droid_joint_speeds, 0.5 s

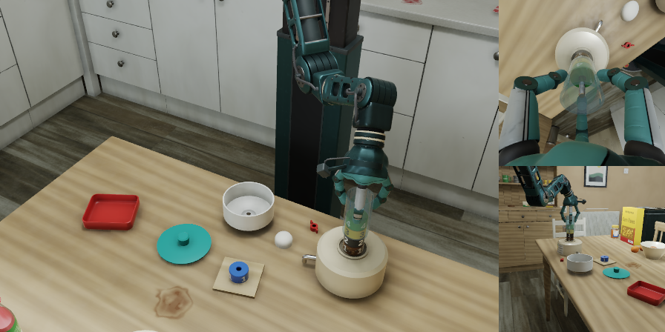R joints -54 28 87 -22 -81 -149, 407 383 215, 0 0 -100, -94 -33 0, 53, tips 0 -35 153, 30 18 152, -29 17 152. Torso joints 766. Camera 1231 670 1009, -64 -44 -63, -56 83 -1

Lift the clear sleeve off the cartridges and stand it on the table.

[0.00, 0.22, 0.30, 0.01, -0.49, -0.19, 0.74, 0.000, 0.000, 0.000, 0.000, 0.000, 0.000, 0.000, 0.000, 0.000, 0.000]
